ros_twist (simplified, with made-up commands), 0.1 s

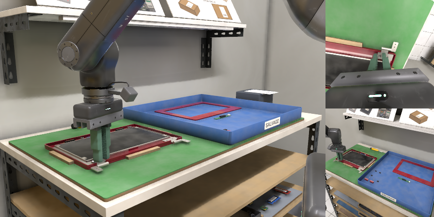R 585 -9 827, 0 0 -100, 8 100 0, 13. Base. Camera 179 532 1064, 42 -89 -20, -91 -42 0

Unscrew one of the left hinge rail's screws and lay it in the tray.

twist: {linear: {x: 0.008, y: 0.004, z: 0.031}, angular: {x: 0.00, y: 0.00, z: -2.01}}
gripper: {position: 0.013}
cmd_vel: {linear: {x: 0.000, y: 0.000}, angular: {z: 0.00}}
